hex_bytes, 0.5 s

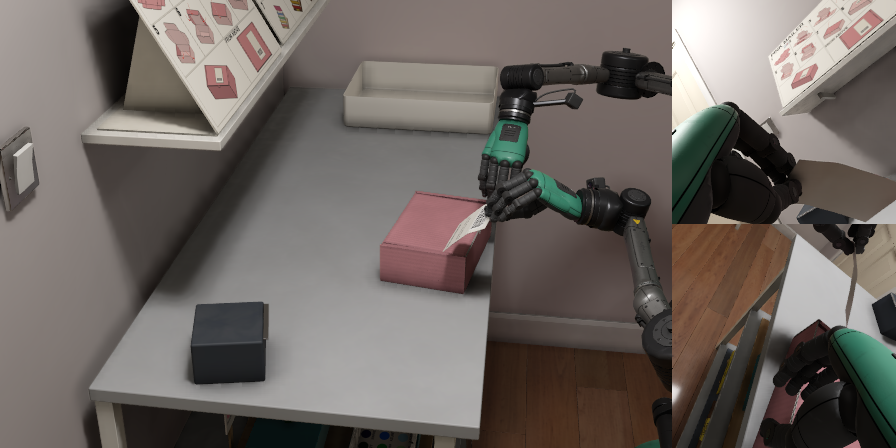R 312 790 1652, -2 100 1, -34 0 -94, 30, tips 15 24 124, 21 69 126, 4 69 126, -12 70 121, -28 72 109. L 246 718 1447, -88 47 0, 47 88 0, 0, tips 16 -38 123, 22 -49 125, 5 -51 125, -13 -47 121, -28 -49 109. Base. Camera 1706, -1 45 89, 100 2 0

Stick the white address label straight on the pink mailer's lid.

32D4EA7377F580B84BAEB800800800800800800800800800800800800800800800800800800800800800FFF800800800800800800800800800800800800800800800800800800
